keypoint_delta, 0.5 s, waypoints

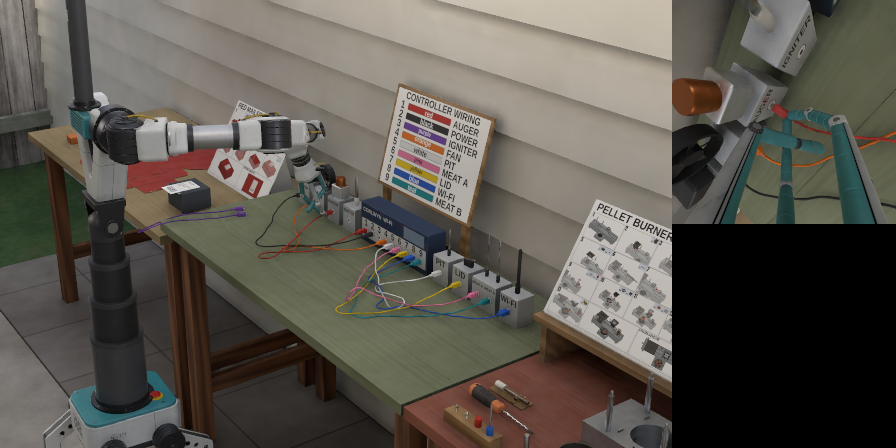R -41 1281 3071, 34 91 23, -76 41 -51, 37, tips 0 53 154, 6 9 199, -6 9 199. Base. Camera 1330, 0 40 92, 100 0 0

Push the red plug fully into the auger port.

R498503498498500499505498504t500500500i496492498m504492499 B500500500
